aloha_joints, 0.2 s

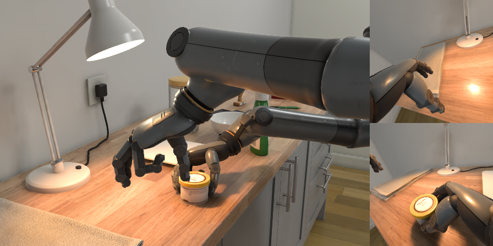R joints -36 19 23 128 62 -44 25, 411 -402 22, 47 61 -65, 82 -56 7, 53, tips 16 4 124, 26 75 125, 6 72 124, -13 41 64. L joints 89 13 -72 69 -122 64 -113, 542 -238 145, -4 -15 -99, -96 28 0, 84, tips 17 3 124, 28 -97 125, 6 -97 125, -13 -40 67. Torso joints 663. Camera 720 390 439, -33 -90 -30, -94 35 -1
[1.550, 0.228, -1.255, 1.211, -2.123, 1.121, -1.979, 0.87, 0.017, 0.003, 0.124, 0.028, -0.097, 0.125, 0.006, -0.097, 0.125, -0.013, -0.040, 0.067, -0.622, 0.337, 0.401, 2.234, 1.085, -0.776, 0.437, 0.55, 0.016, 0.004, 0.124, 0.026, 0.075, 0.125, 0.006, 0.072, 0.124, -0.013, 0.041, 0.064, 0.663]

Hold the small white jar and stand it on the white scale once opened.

[1.550, 0.228, -1.255, 1.211, -2.124, 1.121, -1.979, 0.88, 0.017, 0.003, 0.124, 0.028, -0.097, 0.126, 0.006, -0.098, 0.125, -0.013, -0.040, 0.067, -0.622, 0.336, 0.401, 2.236, 1.083, -0.777, 0.439, 0.40, 0.020, 0.049, 0.115, 0.024, 0.054, 0.119, 0.006, 0.051, 0.116, -0.013, 0.041, 0.061, 0.663]
